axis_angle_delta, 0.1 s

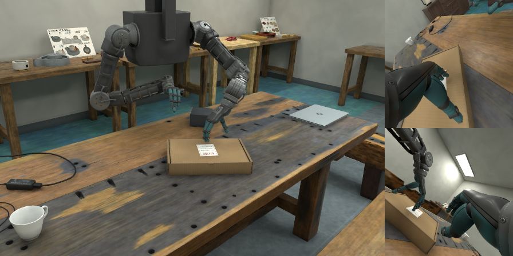R 337 -95 173, 66 -33 -67, 66 -17 73, 40, tips 14 19 124, 21 74 125, 3 75 125, -13 75 122. L 548 -7 92, -1 14 -99, 10 98 14, 96, tips 15 10 124, 21 -104 125, -1 -107 126, -13 -105 121. Base. Camera 1699 -916 711, -77 52 -38, 55 83 3

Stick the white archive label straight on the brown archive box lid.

right position: 0.0 0.0 0.0; gripper: 4.1; thumb: 0.0 0.0 0.0; index: 0.0 0.0 0.0; middle: 0.0 0.0 0.0; ring: 0.0 0.0 0.0
left position: 1.8 -1.6 0.8; rotation: 0.04 -0.05 1.00 7.0; gripper: 9.6; thumb: 0.0 -0.1 0.0; index: 0.0 0.1 0.0; middle: 0.3 0.3 -0.1; ring: 0.1 0.0 0.0
base: 0.0 0.0 0.0
